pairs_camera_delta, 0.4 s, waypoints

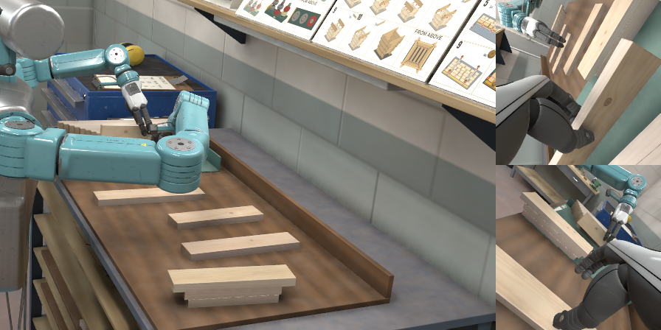R -217 0 1891, -17 90 41, -41 -44 80, 68, tips 15 5 124, 21 88 126, 4 88 125. L -298 -101 2186, 24 88 40, -43 -28 86, 12, tips 15 -30 124, 20 -57 125, 5 -57 126. Base. Camera 696, 10 -95 -31

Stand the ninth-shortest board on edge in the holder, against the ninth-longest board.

R: position x=-8 y=+27 z=-4 rotation rx=-7.1 ry=+2.9 rz=-3.2 grip=+1 thumb thumb_x=+0 thumb_y=+0 thumb_z=+0 index index_x=+0 index_y=+0 index_z=+0 middle middle_x=+0 middle_y=+0 middle_z=+0 | L: position x=-3 y=+9 z=+15 rotation rx=+1.9 ry=+0.1 rz=+1.4 grip=-12 thumb thumb_x=+1 thumb_y=-17 thumb_z=-5 index index_x=+0 index_y=+11 index_z=-4 middle middle_x=+0 middle_y=+6 middle_z=-3
